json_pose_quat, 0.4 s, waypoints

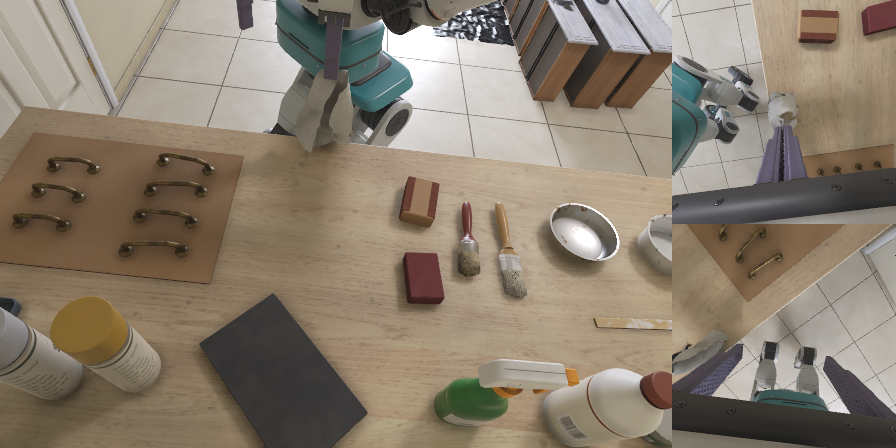R 366 70 250, 0 0 -100, 0 -100 0, 128. L 292 289 211, 0 1 -100, 71 71 1, 3. Camera 728 748 666, -41 -37 -83, -75 65 8
{"right": {"position": [0.366, 0.070, 0.250], "rotation": [0.000, 1.000, 0.000, 0.000], "gripper": 0.128}, "left": {"position": [0.292, 0.289, 0.211], "rotation": [0.000, -0.383, -0.924, -0.005], "gripper": 0.003}}

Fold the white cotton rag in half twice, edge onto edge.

{"left": {"position": [0.247, 0.236, 0.161], "rotation": [0.012, -0.383, -0.924, 0.004]}}
